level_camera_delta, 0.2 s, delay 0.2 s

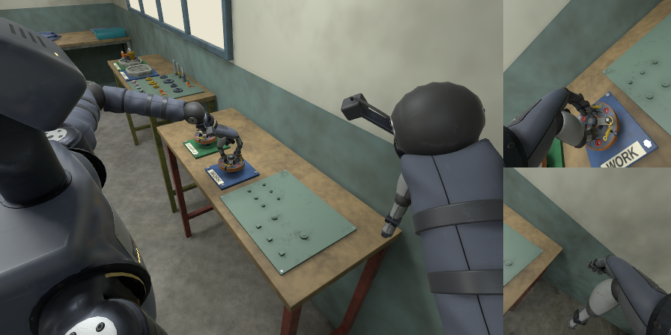R 248 316 304, 0 100 0, 83 0 56, 96, tips 15 -12 123, 21 106 124, 4 106 125, -13 107 122, -28 104 102. L -82 588 878, 5 100 2, -89 5 -45, 30, tips 15 -24 124, 23 -69 125, 6 -70 126, -10 -40 66, -21 -39 60. Base. Camera 672, 0 60 80, 100 0 0

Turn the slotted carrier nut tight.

R500500500t500500500 L499500501500421500499t500500500i500500500m500500500r500499500l500500500 B500500500
